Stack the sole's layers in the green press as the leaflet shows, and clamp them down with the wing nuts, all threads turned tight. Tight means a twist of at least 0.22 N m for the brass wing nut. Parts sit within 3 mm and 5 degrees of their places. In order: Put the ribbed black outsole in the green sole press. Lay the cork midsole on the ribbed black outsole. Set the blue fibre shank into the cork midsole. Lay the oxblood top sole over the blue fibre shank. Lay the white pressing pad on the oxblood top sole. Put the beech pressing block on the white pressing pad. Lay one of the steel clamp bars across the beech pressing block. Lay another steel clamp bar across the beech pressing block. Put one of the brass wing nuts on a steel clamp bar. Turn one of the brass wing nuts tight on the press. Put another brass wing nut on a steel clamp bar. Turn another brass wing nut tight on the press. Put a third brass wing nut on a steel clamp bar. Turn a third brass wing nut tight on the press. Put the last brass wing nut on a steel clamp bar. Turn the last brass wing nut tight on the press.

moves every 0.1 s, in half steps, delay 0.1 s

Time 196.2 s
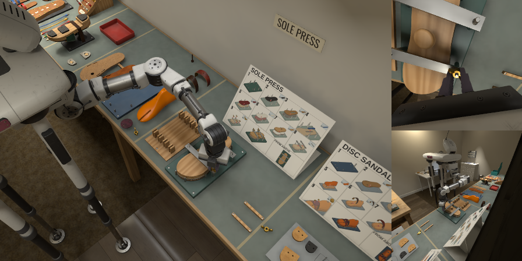C553 R516782410500600500596500471022e462718482

R500500500500502500500
hold
R500496500
R498484500
R495470506e496476504
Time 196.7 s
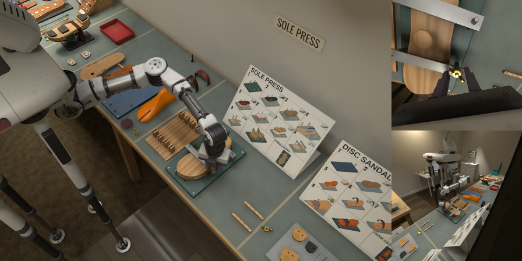C553 R516782410500600500595500470035e462718482

R482460522500498500500
R466458543500494500500
R445466569500490500500
R429478587500488500500e446476599
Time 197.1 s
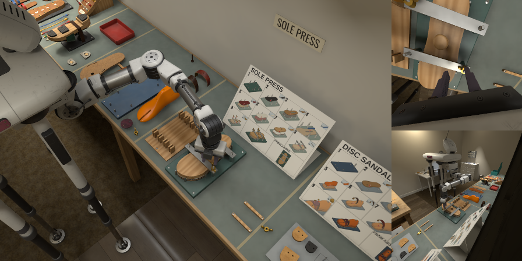C553 R512774415500600500596500472035e460713487

R420488601500486500500e433478608
R415490604500486500500e423478605
R413490604500486502500e413480602
R413490604500486502500e408486593
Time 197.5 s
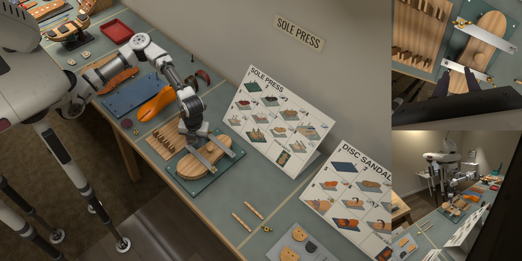C553 R495771435501600500598499481035e447709507

R420490597500486502500e407490583
R429494587500486502500e411494569
R447496563
R466498541502494502500
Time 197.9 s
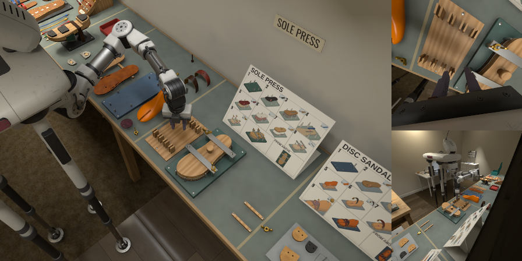C553 R480769453501600500600499490035e428706525

R486498519
hold
hold
R500500500
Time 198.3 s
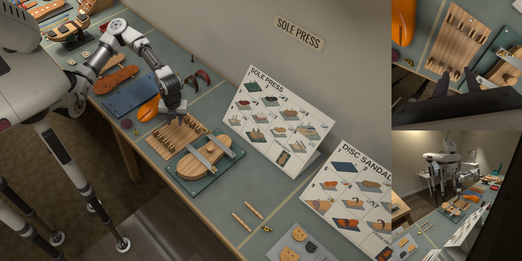C553 R477769457500600500600500492035e422706528

hold
B499499500
B498495500
B495490500
B493484500
B491479500
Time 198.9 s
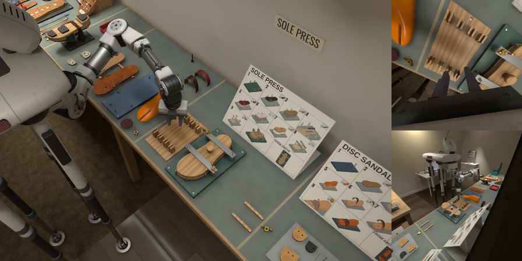C553 R477769455500600500600500492035e422706526

B489474501
B487469501
B486465501
B484462500
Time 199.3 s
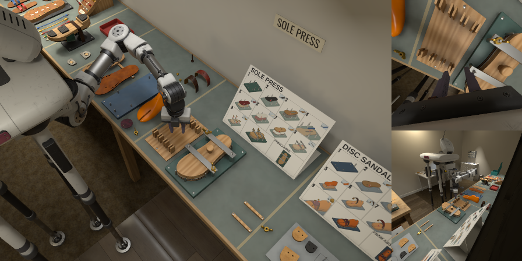C553 R481769445500600500600500492035e426706516

B483459501
B482457501
B481455501
B480454500
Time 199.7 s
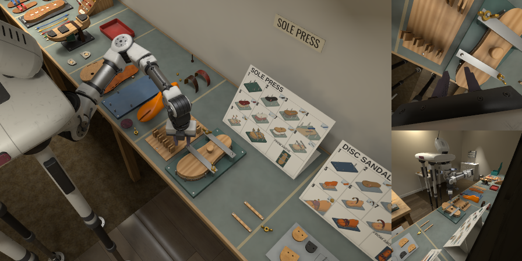C553 R487769429500600501600500492035e431706500

B480454501
B481454501
B482455501
B482457500
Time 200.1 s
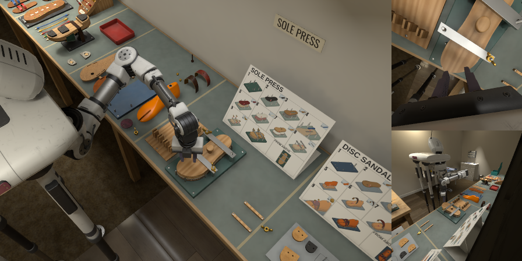C553 R493769410500600501600500493035e438706481

B483460501
B484463501
B486467501
B488471500
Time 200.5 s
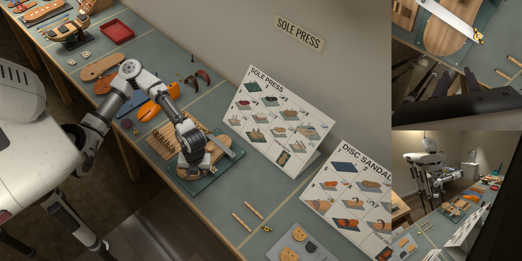C553 R499769393500600501600500493035e443706464

B490475500
B492480500
B494486500
B496491500
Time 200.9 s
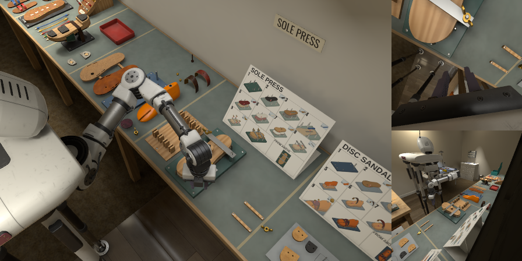C553 R503769382500600501600500493035e447706454

hold
hold
hold
hold
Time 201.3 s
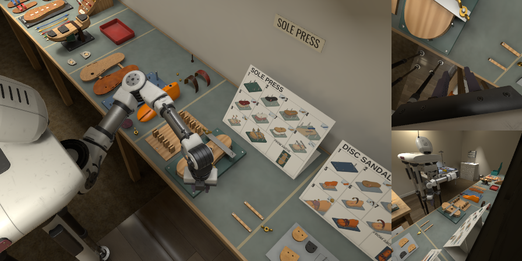C553 R504769380500600501600500493035e448706451

hold
R498500502
R484502519500498500500
R466504541500494500500
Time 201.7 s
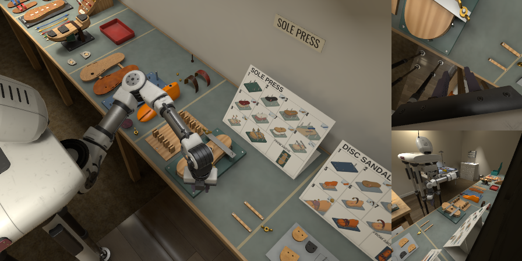C553 R504769380500600501600500493035e448706451

R443506569500490500500e413504544
R427508591500488500500e380506550
R417508602500488500500e361510548
R415508602500486500500e354514538
